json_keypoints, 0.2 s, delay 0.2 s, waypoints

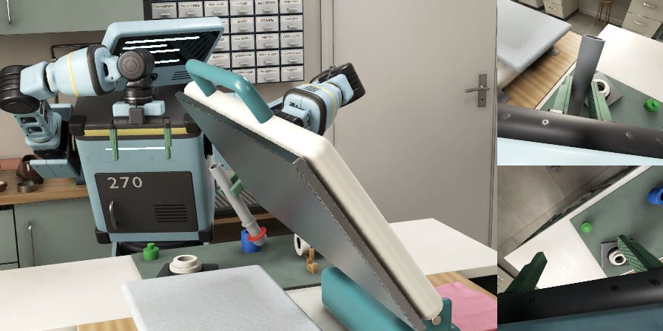R 429 53 248, 0 0 -100, 0 100 0, 110. L 582 265 197, 65 -56 -52, -71 -68 -17, 24. Camera 2248 371 622, -98 -4 -22, -3 100 -3
{"right": {"points": [428.7, 53.5, 367.6, 428.8, -11.5, 247.6, 428.8, 118.5, 247.6]}, "left": {"points": [503.4, 331.6, 259.2, 566.0, 249.8, 193.6, 597.6, 280.1, 201.1]}}

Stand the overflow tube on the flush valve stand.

{"right": {"points": [428.7, 53.1, 367.7, 428.7, -11.8, 247.6, 428.7, 118.2, 247.7]}, "left": {"points": [497.9, 263.3, 257.9, 582.1, 179.1, 240.5, 595.3, 194.6, 240.8]}}
